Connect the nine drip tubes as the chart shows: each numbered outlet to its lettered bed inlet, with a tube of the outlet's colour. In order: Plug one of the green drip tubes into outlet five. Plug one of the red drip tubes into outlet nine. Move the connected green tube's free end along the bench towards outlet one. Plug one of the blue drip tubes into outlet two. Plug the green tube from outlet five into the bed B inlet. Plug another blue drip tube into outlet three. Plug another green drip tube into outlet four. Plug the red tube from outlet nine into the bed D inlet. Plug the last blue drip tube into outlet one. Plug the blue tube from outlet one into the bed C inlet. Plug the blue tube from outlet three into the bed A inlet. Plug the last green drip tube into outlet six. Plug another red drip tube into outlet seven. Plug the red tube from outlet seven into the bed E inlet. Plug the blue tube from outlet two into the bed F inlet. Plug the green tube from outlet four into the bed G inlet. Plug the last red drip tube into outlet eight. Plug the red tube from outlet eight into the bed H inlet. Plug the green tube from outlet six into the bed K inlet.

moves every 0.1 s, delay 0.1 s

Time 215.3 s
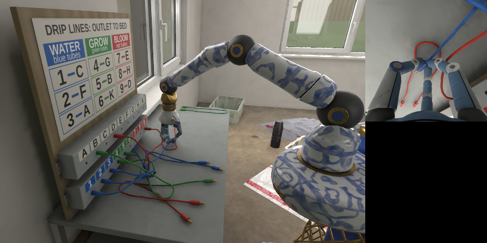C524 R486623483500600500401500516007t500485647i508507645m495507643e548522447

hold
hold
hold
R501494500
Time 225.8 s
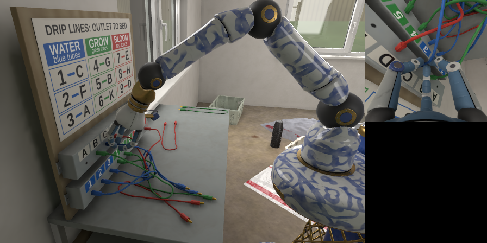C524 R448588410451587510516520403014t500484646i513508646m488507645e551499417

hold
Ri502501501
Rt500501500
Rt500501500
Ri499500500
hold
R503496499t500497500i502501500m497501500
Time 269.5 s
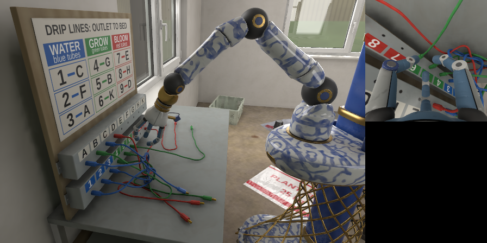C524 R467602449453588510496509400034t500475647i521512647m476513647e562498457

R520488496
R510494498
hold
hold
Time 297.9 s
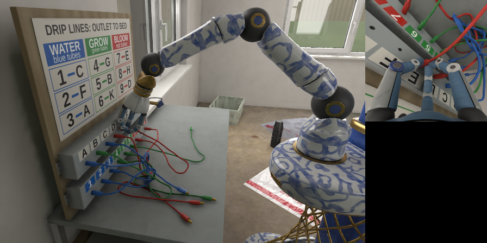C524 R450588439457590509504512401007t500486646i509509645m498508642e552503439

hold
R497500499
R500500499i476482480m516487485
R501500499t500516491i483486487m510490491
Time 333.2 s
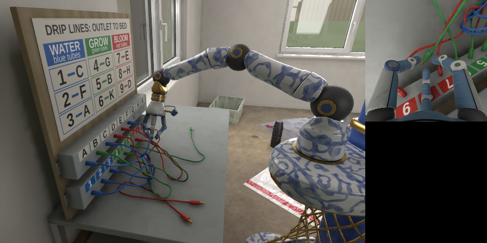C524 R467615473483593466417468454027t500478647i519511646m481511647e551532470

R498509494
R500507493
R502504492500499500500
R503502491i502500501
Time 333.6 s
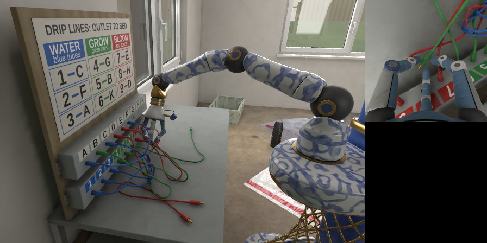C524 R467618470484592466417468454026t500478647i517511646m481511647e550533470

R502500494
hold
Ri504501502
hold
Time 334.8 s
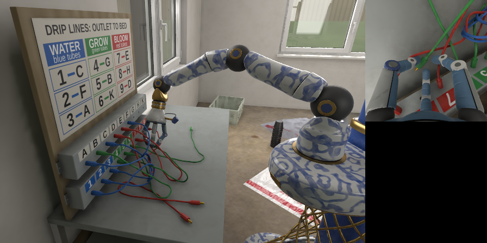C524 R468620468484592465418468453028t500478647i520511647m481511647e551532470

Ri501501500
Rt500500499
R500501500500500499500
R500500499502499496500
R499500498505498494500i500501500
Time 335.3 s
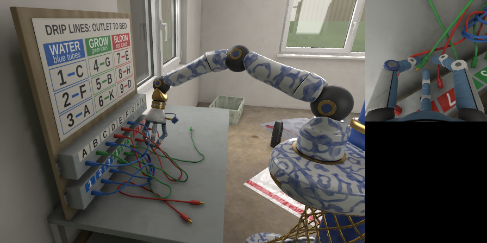C524 R468620469486593466417470452028t500479646i520511647m481511647e550533469

R498501498507498493500t500499501
R499501498506498492500
R499501499504499495500i500501501
hold
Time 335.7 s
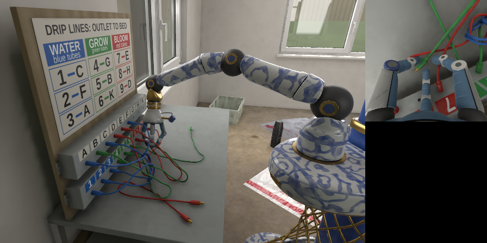C524 R468620468496596473416482448028t500478647i519511646m481511647e545536463

hold
hold
R500500500
Rt500503500i497499500m503498500
Rt500505500i495497500m505497500
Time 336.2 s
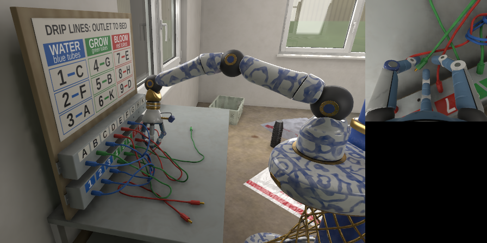C524 R468620468496596474416482448028t500478647i519511647m481511647e545536463

Rt500505500
Rt500505500i495498500m505497500
Rt500505500i494498500m505497500
Rt500501500m505497500
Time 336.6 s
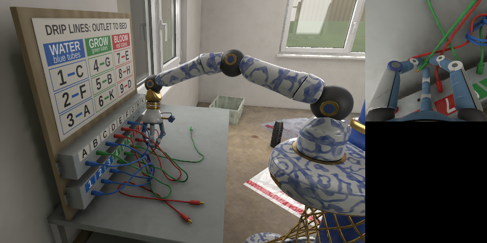C524 R468620468496596474416482448017t500484647i515508647m486508647e545536463

Rt500499500i498500499m506496499
Rt500505498i492497496m506496497
Rt500509496i489495494m509495494
Rt500510496i488495494m508495494
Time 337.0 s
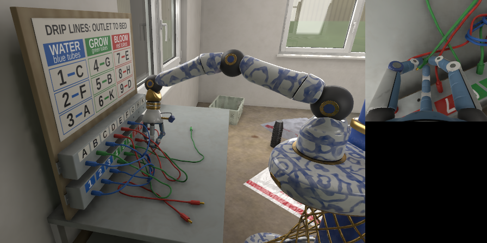C524 R468620468496596474416482448010t500485647i512506646m492506647e545535463

R500499500t500509496i490495495m507494495
R500496501m505497497
R500493502i492497496m506497497
R500489503t500500502i499501502m499500503
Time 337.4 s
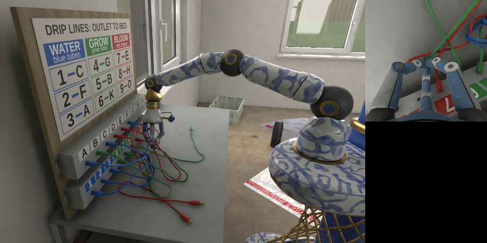C524 R468619468496596474416482448000t500491644i507503644m495503644e545535463

R500488502
Rt500502502i498500502m501500502
Rt500504500i496499500m504498500
Rt500505500i495498500m505497500
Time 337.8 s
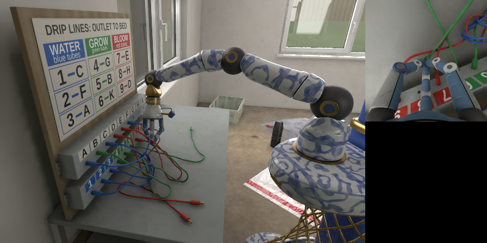C524 R468616469496596474416482448001t500491647i508504647m494504647e545534463

Rt500504498i495498497m504497497
R500499500t500506497i493496496m507496496
Rt500506497i492496496
hold
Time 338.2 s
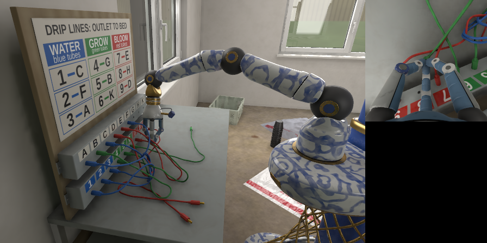C524 R468615469496596474416482448000t500492647i507503647m494504647e545534463

hold
hold
R499497503501502503500i493497497
R499493507501503506500t500503498i496498497m504497497
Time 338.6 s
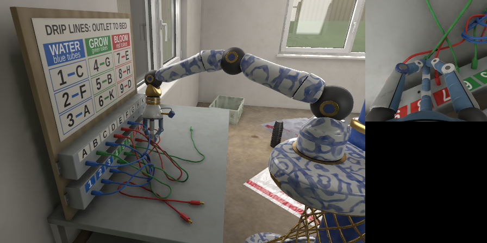C524 R468615469495596474416482448000t500492647i507503648m494504648e546532463

R499492508t500496499i503502498m496501498
R498495507500501502500t500488499i511506499m489506499
R498498504t500487500i512507500m487507500
R500499502t500490500
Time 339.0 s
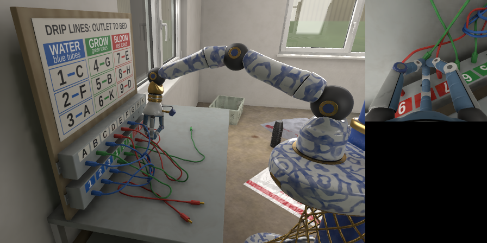C524 R467613472489596475416478451011t500485646i512506646m489506646e548530465

Ri505503500m495503500
hold
hold
hold
R499504498
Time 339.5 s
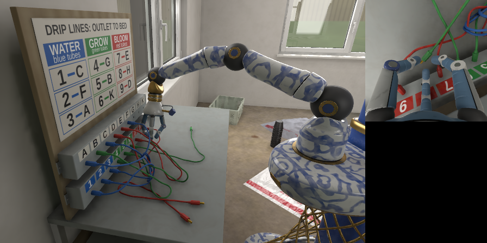C524 R467613473489596475416478451027t500478646i519511647m481510646e548530465

R499510497499500499500
R499513497499501499500
R498512497
R499509496499501500500
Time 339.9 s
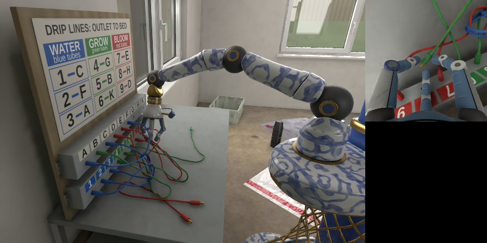C524 R466617471490596474415478451027t500478646i519511646m481510646e547533465

R499508494
R499504492499500499500
R499500491
R499499494i503501501
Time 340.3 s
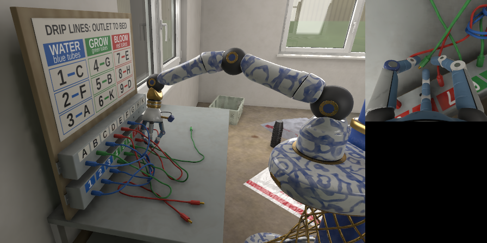C524 R466619469491596473415478452025t500478646i517509645m481510646e546534464

R500500497i504502502
hold
Ri505503503
Ri506504503
R499501502
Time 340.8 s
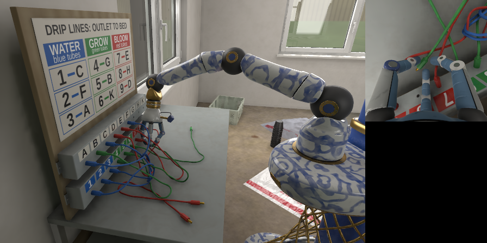C524 R466619468491596473415478452026t500478646i517509646m481510646e546534464

R498502505i506504502
R498503506500501500500
R499502506
R499501504
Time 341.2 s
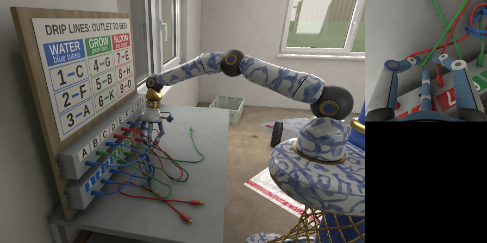C524 R465620470491596472415478453030t500478646i523511648m481510646e545536464

R499501502i499503500
Ri497503500
Ri496502499
Ri495502499
R500499500i494502499
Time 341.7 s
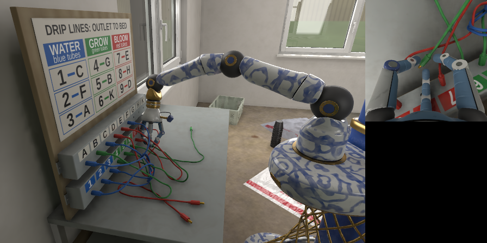C524 R465620471491596473415478453030t500478646i524511648m481510646e545537464

R500492502i494502499
R501484505i493502499
R502478505
R504476503500500500500i493502498
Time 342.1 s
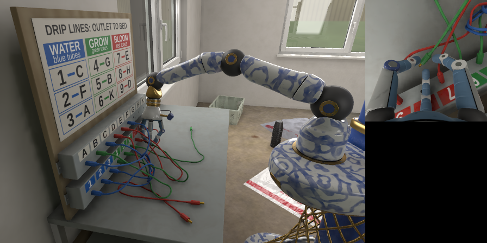C524 R466616472491596473415478453028t500478646i520511647m481510646e546534464

R507480495501500501500i498500499
R511486487t500502500i499497500m502499500
R515491479502501503500t500503499i499496499m503498499
R517495473504502505500t500509497i490491495m512494495
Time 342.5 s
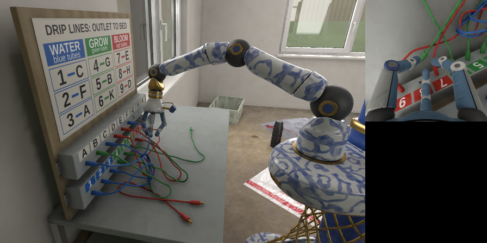C524 R469608469489596474415477453025t500479646i516511646m482510646e552521464

R518497469505502507500t500501500i500498500m501500500
R518498468504502507500t500507497i492494496m509495496
R518498471504502506500t500497502i505503503m496502503
R516499475503502505500
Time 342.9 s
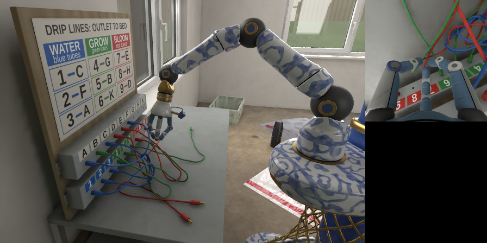C524 R476607456478596481416472454010t500485644i510506644m489506644e561505458

R512501481502501503500
R507504488501500502500
R503503495
R501501499500500500500
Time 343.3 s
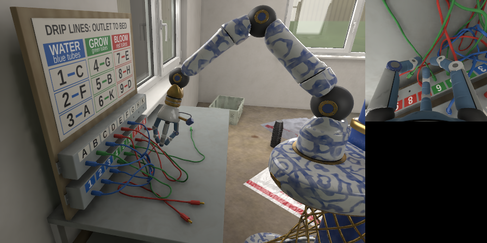C524 R480608449473595485417469454020t500482647i515509646m485509647e563501455

hold
hold
R499506497
R499512494499499499500
R498515494
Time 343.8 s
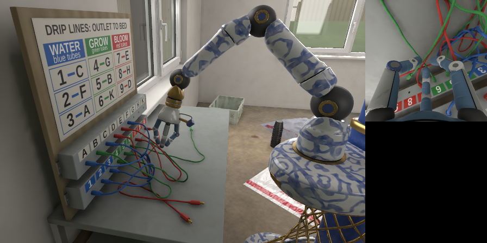C524 R480610448473595485417469454020t500482647i516509647m485509647e561502455

R497513497499499499500
R498507499499499500500
hold
hold
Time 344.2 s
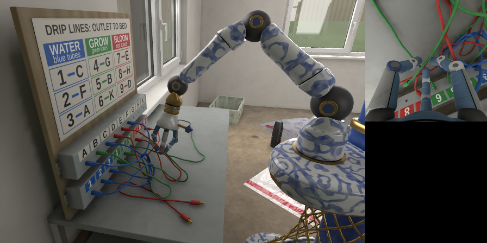C524 R479614447474595483417469453020t500482647i516509647m485509647e559505456

Rt500503500i498499500m503499500
Rt500505500i496498500m505497500
Rt500505500
Rt500505500i496497500m505497500
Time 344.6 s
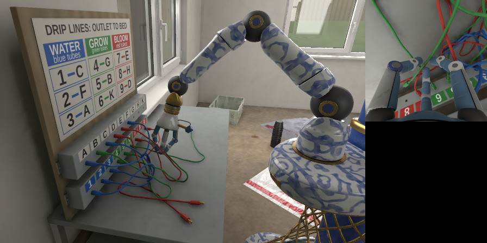C524 R479614447474595483417469453014t500485647i513508647m488507647e559505456

Rt500505500i496497500m505497500
Rt500505500i496497500m505497500
Rt500506499i495497499m506496499
Rt500507499i494497499m508496498
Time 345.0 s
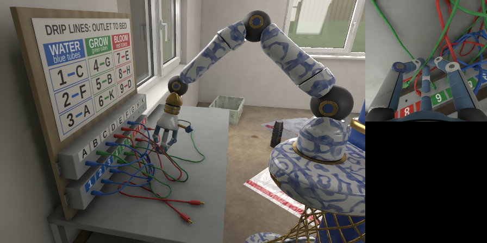C524 R479614447474595483417469453008t500488648i511506648m490506649e559505456

Rt500503499i493496499m504498498
Rt500507497i493496496m509495495
Rt500514493i484491490m518489489
Rt500520489i478487484m525485483
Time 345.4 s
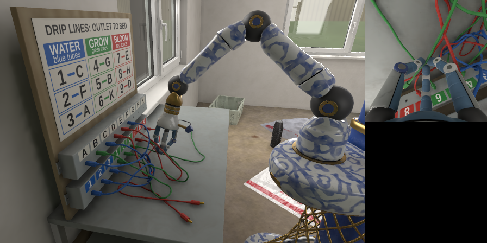C524 R479614447474595483417469453006t500489648i509506648m491506649e559505456

Rt500521488i476486483m527484481
hold
hold
R501497500
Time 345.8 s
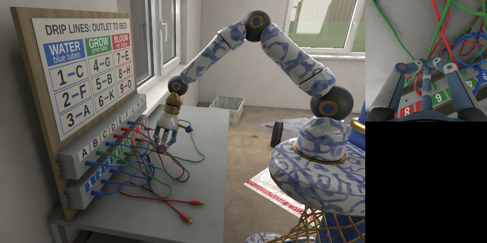C524 R479614447474595483417469453000t500492647i508505647m497505647e559505456

R501495501
R501496501
hold
hold
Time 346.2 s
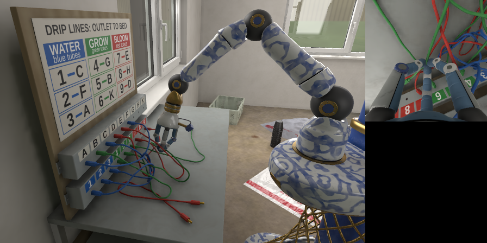C524 R480613447474595483417469453000t500492647i508505647m497505647e560504456

R500494500
R501489500
R502485500502501500500
R503484501503502500500
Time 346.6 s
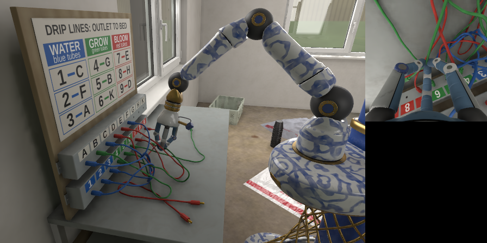C524 R480610447474595483417469453000t500492647i508505647m497505647e562501454

R506485503504503499500
R510487506505504499500
R514488508506504500500
R518490510507505500500
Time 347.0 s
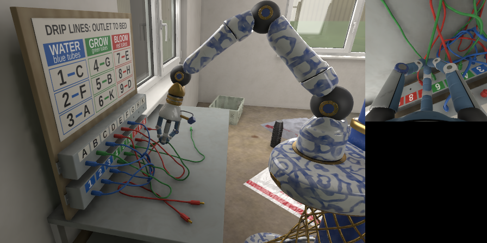C524 R483604449474596491415473455000t500492647i508505647m497505647e566495449

R520492511508505500500
R521493512508505500500
R519494512507505500500
R517495510505504499500
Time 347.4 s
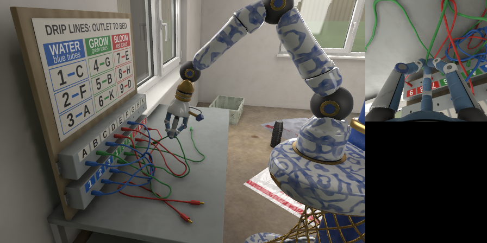C524 R492600454473596503412477459000t500492647i508505647m497505647e572489442

R510497506
hold
hold
hold
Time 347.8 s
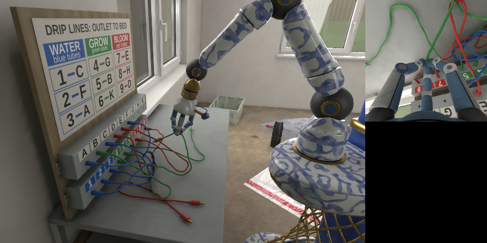C524 R495600456474596507411479460000t500492647i508505647m497505647e573487441

R505499502
R511498505
R515498506
R516498507499501499500
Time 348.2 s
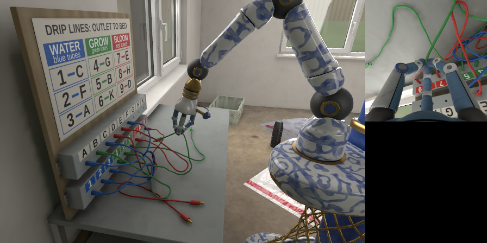C524 R498599458474596507411479460000t500492647i508505647m497505647e576486442

R517498507499503497500
R519499509498504496500
R520503509498504494500
R519509510498505493500
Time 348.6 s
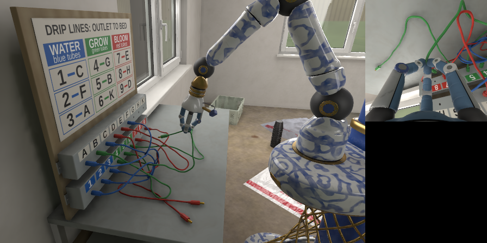C524 R506599461478597506408481465000t500492647i508505647m497506647e579485443

R515517509497505492500
R511524507497506492500e487512515
R507528506497507492500e481516515
R504530504497507492500
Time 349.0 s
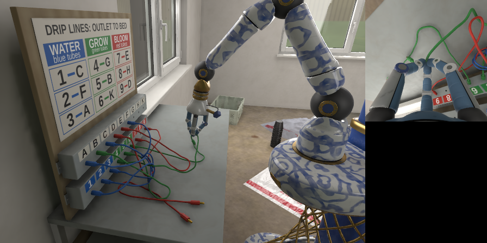C524 R512607464490599503404491473000t500492647i508505647m497505647e574489448

R503532502498506492500
R502532502499504494500
R502526502
R501518501
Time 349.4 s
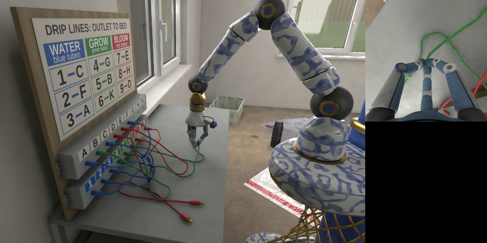C524 R514621465500600500402500481000t500492647i508505647m497505647e564498452

R501509500
R500503500500500500500
R500500500
hold
